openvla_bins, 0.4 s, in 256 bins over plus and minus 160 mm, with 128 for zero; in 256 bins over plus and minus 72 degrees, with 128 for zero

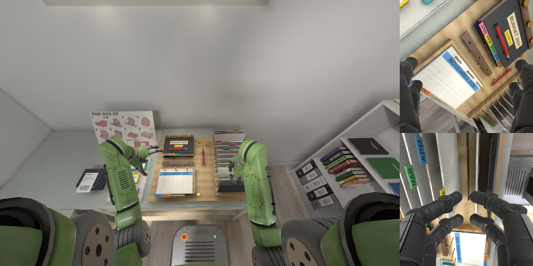R 173 197 661, -1 52 85, 2 85 -52, 9, tips 18 -13 146, 18 13 146, -18 12 146, -18 -12 146. L -258 146 711, 21 35 91, 53 -82 20, 126, tips 18 74 147, 18 -74 147, -18 -74 147, -18 74 147. Base. Camera 862, 0 -63 -77

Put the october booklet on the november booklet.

152 144 136 117 128 128 19 128 128 128 128 128 128 128 128 128 128 128 128 128 128 128 128 128 128 255 128 128 128 128 128 128 128 128 128 128 128 128 128 128 128
